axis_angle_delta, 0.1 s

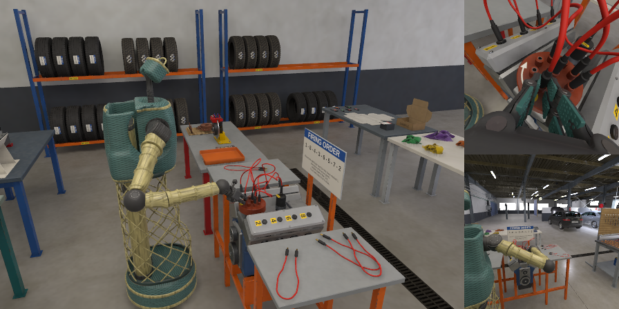R 524 -521 98, 65 38 -66, 50 -87 -1, 15. Base. Camera -30 -2282 1128, 25 90 -37, 96 -27 -1

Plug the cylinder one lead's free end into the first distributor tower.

position: -0.2 -0.1 -1.6; rotation: -0.91 0.24 -0.34 1.5; gripper: 0.0
base: 0.0 0.0 0.0
